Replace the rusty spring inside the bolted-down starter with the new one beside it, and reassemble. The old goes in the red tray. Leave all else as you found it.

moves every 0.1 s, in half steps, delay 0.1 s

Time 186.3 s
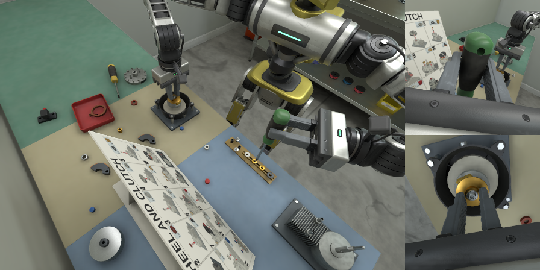C556 R480629379500600500440500420018e464568449 L538578312406506534534500594031e659587309

R500500500500388500500e500500500
R500502500500388500500
R500504500500388500500
R500504500500388500500
R500504500500394500500e500502500
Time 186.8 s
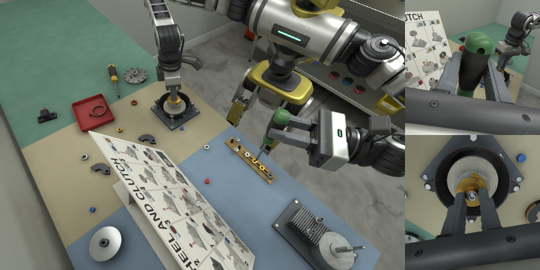C556 R480629379500600500537500407018e464569449 L538578312406506534534500594031e659587309

R500502500500432500500
hold
R500500500500496500500
R500500500500500500482
hold
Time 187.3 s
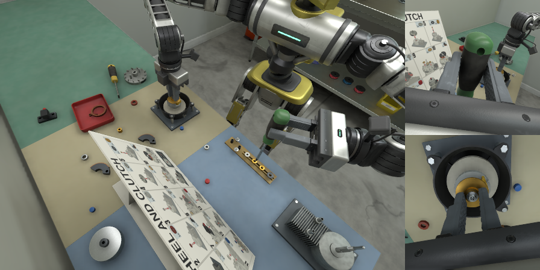C556 R480630379500600500571500430018e464569449 L538578312406506534534500594031e659587309

hold
hold
R500500500500508500500
R500500500500546500500
R500500500500588500500
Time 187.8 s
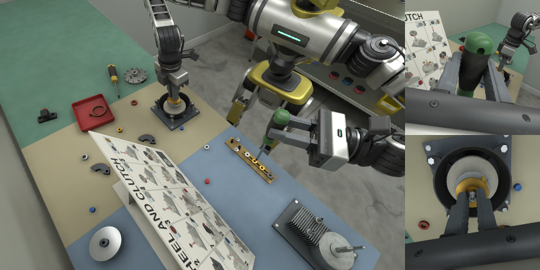C556 R480630379500600500567500426012e464569449 L538578312406506534534500594031e659587309

R500500500500608500500e502492496
R500500500500612500500
R500500500500612500500
R500500500500612500500
R500500500500612500500
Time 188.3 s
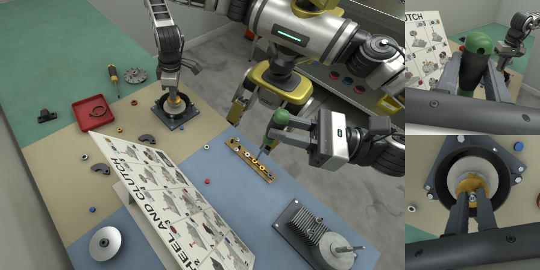C556 R480630379500600500475500403012e464568449 L538578312406506534534500594031e659587309

R500500500500612500500e502492498
R500500500500612500500
R500500500500612500500
R500500500500612500500
R500500500500612500500e502490498
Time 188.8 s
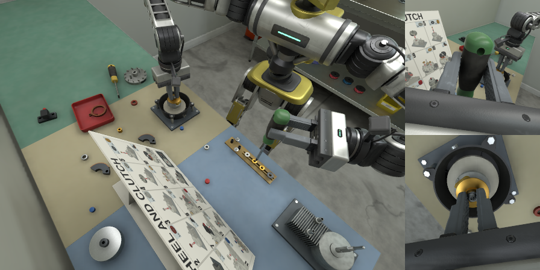C556 R480630379500600500404500471012e464567449 L538578312406506534534500594031e659587309

R500500500500614500500
R500500498500614500500
R500500498500612500500
R500500498500612500500
R500500500500612500500e502492500
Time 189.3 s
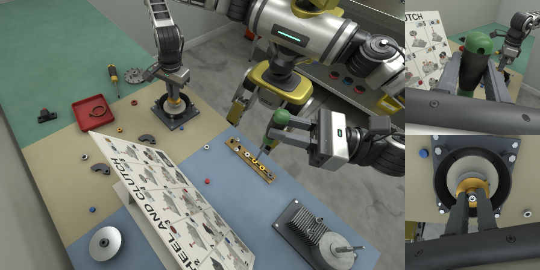C556 R481630379500600500433500574012e464566449 L538578312406506534534500594031e659587309

R498500500500612500500
R498500500500612500500
R498500500500612500500
R498500500500612500500e502492498
R498500500500614500500
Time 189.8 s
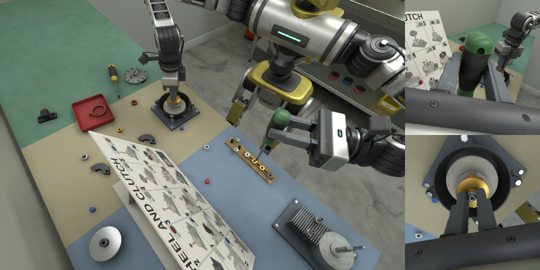C556 R481630379500600500529500596012e465565449 L538578312406506534534500594031e659587309

R498500500500614500500
R498500500500606500500
R498500500500566500500
R498500500500524500500
R498500500500504500500
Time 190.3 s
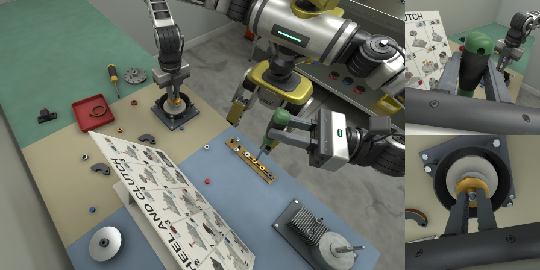C556 R481630379500600499584500554012e465564449 L538578312406506534534500594031e659587309

hold
R498500500500500500510
R498500500500500500507
hold
hold
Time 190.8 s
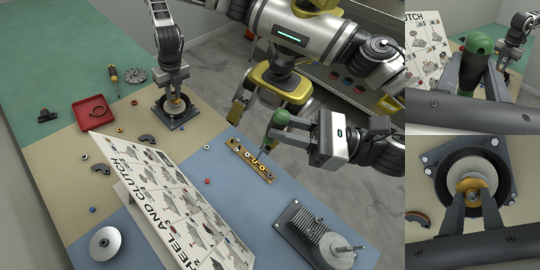C556 R480630379500600499585500553019e465564449 L538578312406506534534500594031e659587309

R502500500500492500500e502492498
R502500500500454500500
R500498500500414500500
R498496500500394500500
R500496500500392500500
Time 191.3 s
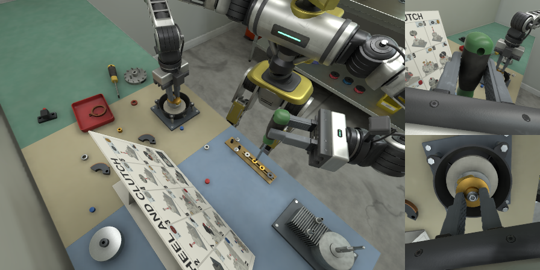C556 R480629379500600500547500588019e465564449 L538578312406506534534500594031e659587309

R500496500500390500500e500500500
R500496500500390500500
R500498500500390500500
R500500500500390500500
R500502502500390500500e500502498
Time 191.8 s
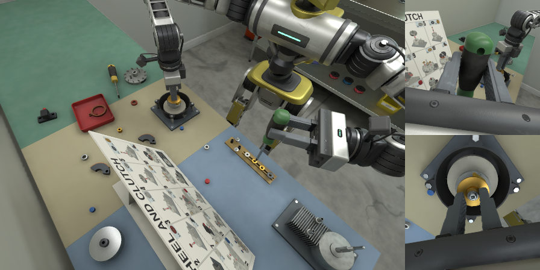C556 R480629379501600500460500592019e464566449 L538578312406506534534500594031e659587309

R500500500498390500500
R502498500498390500500
R500500500500392500500
R500502500500392500500e500500498
R500500500500390500500
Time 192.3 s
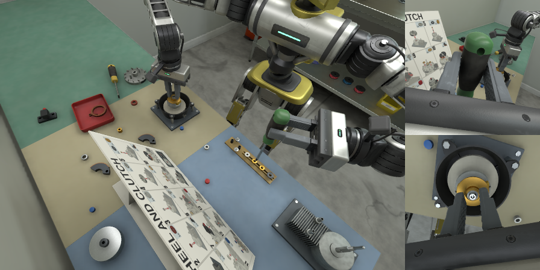C556 R480629379500600500401500516019e464566449 L538578312406506534534500594031e659587309

R500498500500390500500
R500500500500390500500
R498500500500390500500
R500500502500390500500e500500502
R500500500500392500500
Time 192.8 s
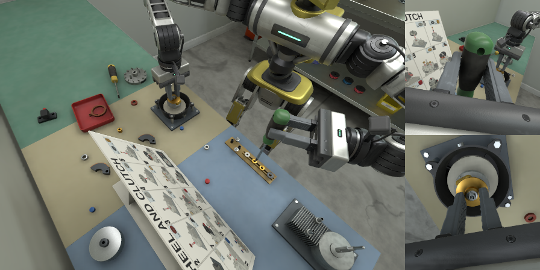C556 R480629379500600500434500425019e464568449 L538578312406506534534500594031e659587309

R500500500500392500500
R500502500500390500500
R500504500500390500500e500502500
R500504500500390500500
R500504500500398500500
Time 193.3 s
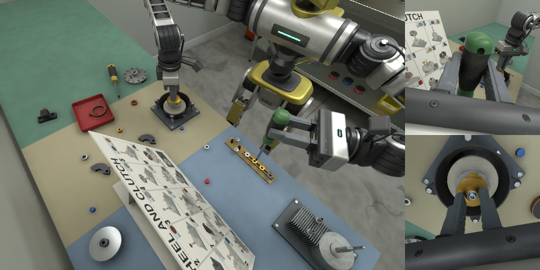C556 R480629379499600500527500404019e464569449 L538578312406506534534500594031e659587309

R500502500500436500500
R500500500500476500500
R500500500
R500500500500500500481
hold
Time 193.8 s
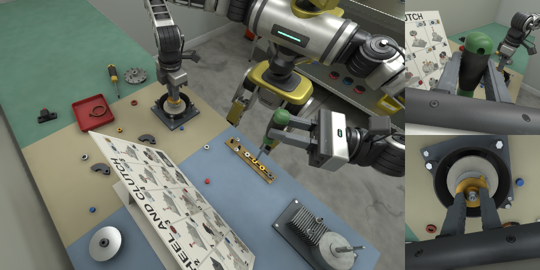C556 R480630379500600500562500422014e464570449 L538578312406506534534500594031e659587309

hold
hold
R500500500500508500500
R500500500500544500500
R500500500500584500500e502492496
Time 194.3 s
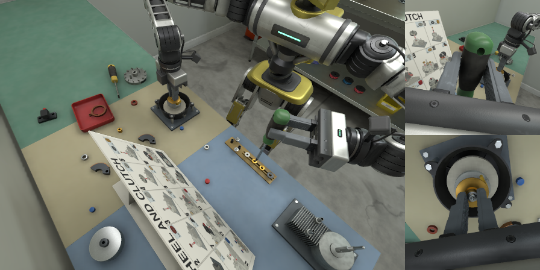C556 R480630379500600500551500414013e464570449 L538578312406506534534500594031e659587309

R500500500500606500500
R500500500500610500500
R500500500500610500500
R500500500500610500500e502492496
R500500500500610500500
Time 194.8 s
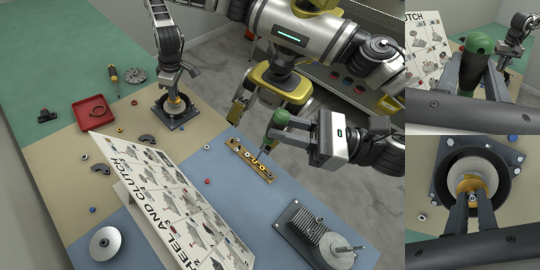C556 R480630379500600500457500410013e464568449 L538578312406506534534500594031e659587309

R500500500500610500500
R500500500500610500500
R500500500500608500500e502492498
R500500500500608500500
R500500500500610500500
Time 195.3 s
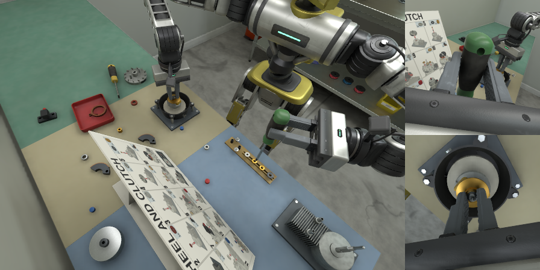C556 R480630379500600500401500488013e464567449 L538578312406506534534500594031e659587309

R500500500500610500500
R500500498500610500500e500496500
R500500498500610500500
R500500498500610500500
R500502500500610500500e502492500
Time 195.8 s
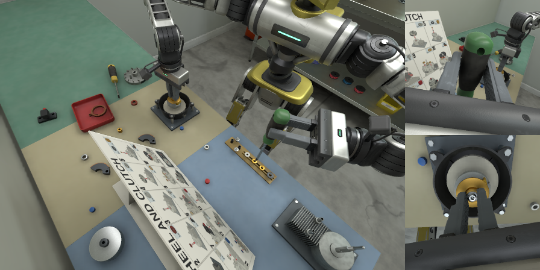C556 R481630379501600500437500577013e464566449 L538578312406506534534500594031e659587309

R498502500500610500500
R498502500500610500500
R498502500500610500500
R498502500500608500500e502492498
R498502500500608500500
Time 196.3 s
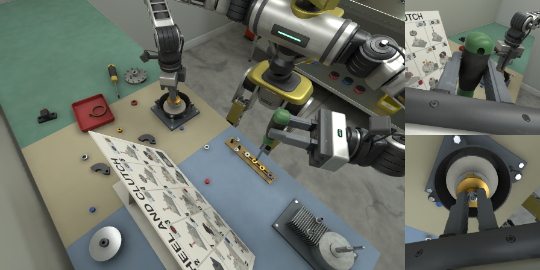C556 R481630379501600499540500592013e465565449 L538578312406506534534500594031e659587309

R498502500500610502500
R498502500500604502500
R498502500500566500500
R498502500500524500500
hold
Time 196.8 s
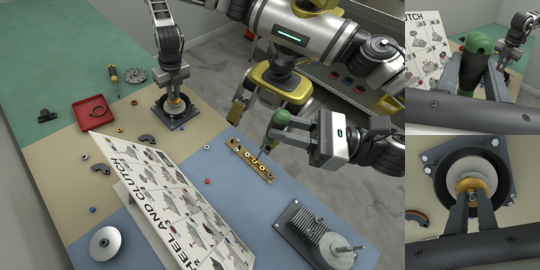C556 R481630379500600499585500553013e465564449 L538578312406506534534500594031e659587309

hold
R498502500500500500510
R498502500500500500505
hold
R500500500
R500500498500476500500
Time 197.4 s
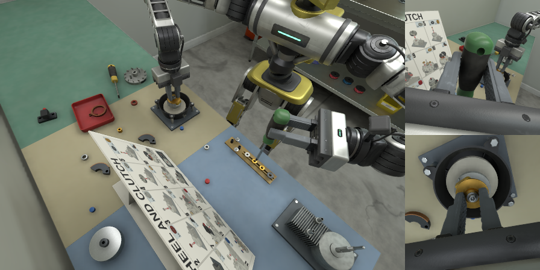C556 R480630379500600499585500553019e465564449 L538578312406506534534500594031e659587309

R500498498500434500500e500498500
R500496500500404500500
R500496500500394502500
R500498500500392500500
R500496500500392500500e500500500
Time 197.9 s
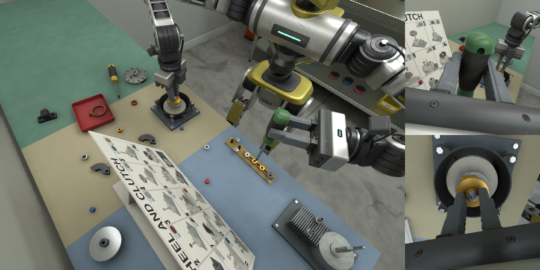C556 R480629379500600500521500598018e465565449 L538578312406506534534500594031e659587309

R500498500500392500500
R500498500500392500500
R500500500500392500500
R500500500500392500500e500500500
R500502500500392500500
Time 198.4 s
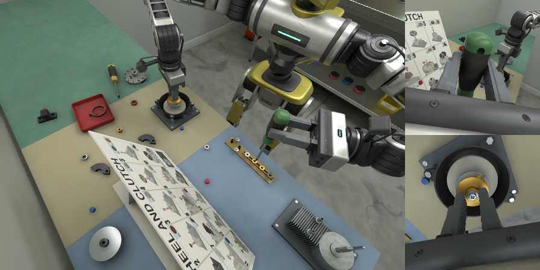C556 R480629379500600500437500578018e464566449 L538578312406506534534500594031e659587309

R500500500500392500500
R500500500500392500500
R500500500500392500500e500500500
R500500500500394500500
R500500500500394500500
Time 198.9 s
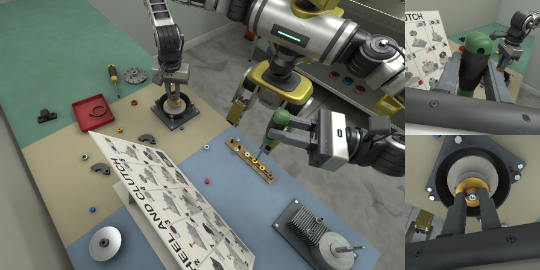C556 R480629379500600501402500481018e464567449 L538578312406506534534500594031e659587309

R500500502500392500500
R500500502500392500500e500502500
R500500500500392498500
R500502498500392498500
R500504500500392500500
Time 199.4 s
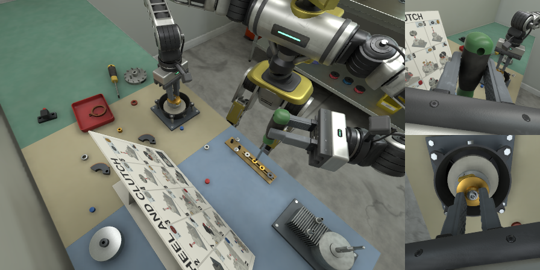C556 R480629379500600500453500412018e464568449 L538578312406506534534500594031e659587309

R500504500500392500500e500500500
R500504500500416500500
R500502500500458500500
R500500500
hold
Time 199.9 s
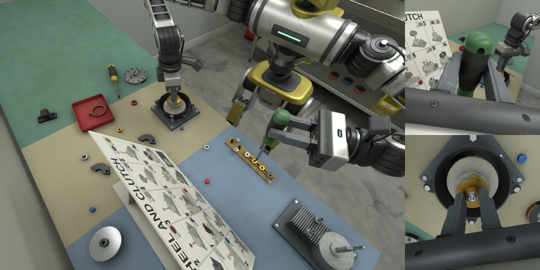C556 R480630379500600500519500402018e464569449 L538578312406506534534500594031e659587309

R500500500500502500495
hold
R500500500500500500496
hold
R498500500500524500496
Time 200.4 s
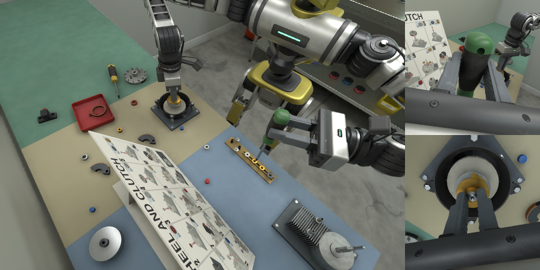C556 R481630379500600500519500402014e464569449 L538578312406506534534500594031e659587309

R498500500500566500505
R500500500500596500500
R500500500500606502500e500494500
R500500500500608502500
R500500500500608500500
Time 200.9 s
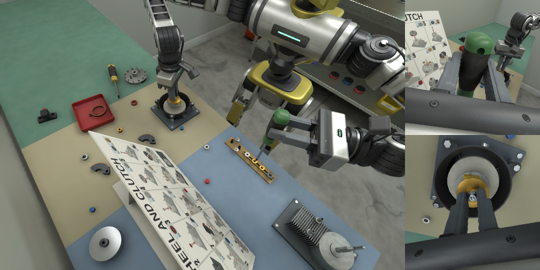C556 R480630379500600501451500413013e464568449 L538578312406506534534500594031e659587309

R500500500500606500500e502492498
R500500500500606500500
R500500500500608500500
R500500500500608500500
R500500498500608500500
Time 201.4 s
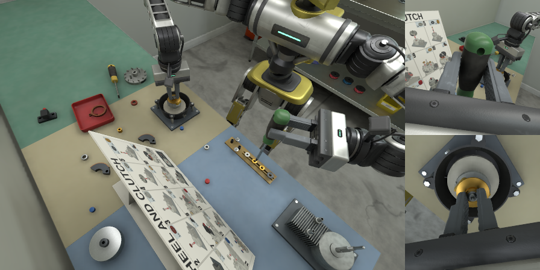C556 R481630379501600500400501493013e464567449 L538578312406506534534500594031e659587309

R500500500500608502500e502490498
R498500500500608502500
R500502500500608500505
R500502500500608500500
R500502500500608500500
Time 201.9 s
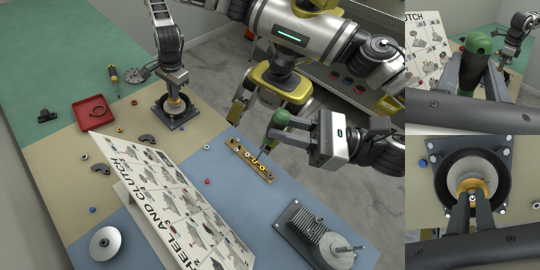C556 R480629379500600500439500579009e464566449 L538578312406506534534500594031e659587309

R500502500500606500500e502492500
R500502500500606500500
R500502500500608500500
R500502500500608500500
R500502500500608500500e502490498
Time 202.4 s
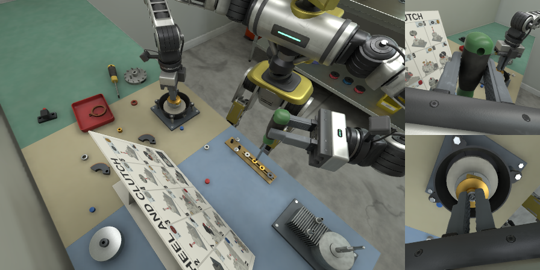C556 R480629379500600500541500591009e465565449 L538578312406506534534500594031e659587309

R500502500500608500500
R500502498500584500500
R500502498500542500500
hold
R500502500498502500505
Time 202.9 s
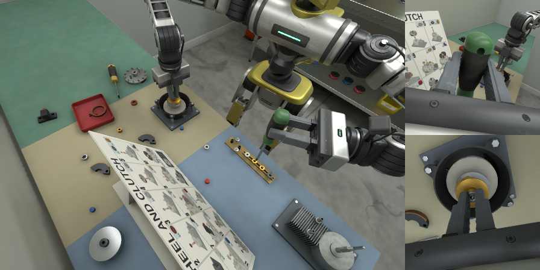C556 R480630379500600500584500554009e465564449 L538578312406506534534500594031e659587309

hold
hold
hold
hold
R500502500500500500517 L489500511500498500500
R500500500 L476500523500496500500
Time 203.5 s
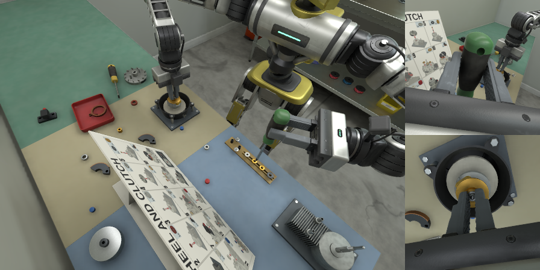C556 R480629379500600499585501553021e465564449 L537578313406506533533500594031e659587309

R500492500 L458502543500492500500
R500480500 L448502558500488500500
R498476500500498498500 L453498555500488500500
R496476502 L464498542500490500500
R496474502498500496500 L469500533500492500500
